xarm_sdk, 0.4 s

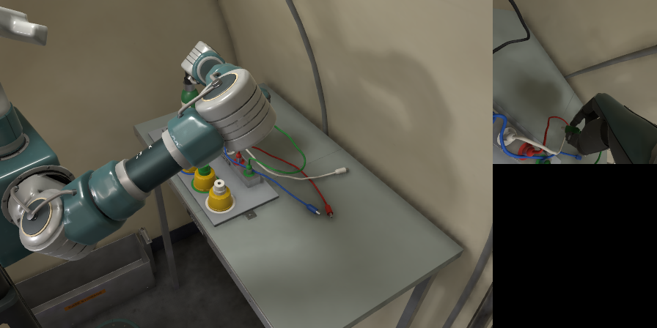R 574 -76 139, -1 -33 -94, 99 -11 3, 2, tips 16 36 124, 16 59 126, 7 45 63, -10 43 56, -20 38 54. Base. Camera -13 -707 794, 49 56 -67, 75 -66 0
arm.set_servo_cartesian([573.7, -76.3, 138.7, 178.4, 19.4, 82.9])
arm.set_gripper_position(13)
arm.move_thumb(15.5, 35.5, 124.4)
arm.move_index(15.6, 58.9, 125.9)
arm.move_middle(6.5, 45.2, 63.2)
arm.move_ring(-10.4, 42.8, 55.8)
arm.move_little(-20.5, 38.4, 53.6)
base.move(0.0, 0.0, 0.0)

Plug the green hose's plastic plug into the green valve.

arm.set_servo_cartesian([478.6, -55.0, 137.6, 179.9, 20.3, 85.4])
arm.set_gripper_position(0)
arm.move_thumb(16.8, 50.7, 119.3)
arm.move_index(17.8, 44.1, 120.5)
arm.move_ring(-10.6, 43.1, 55.2)
arm.move_little(-19.5, 38.4, 54.0)
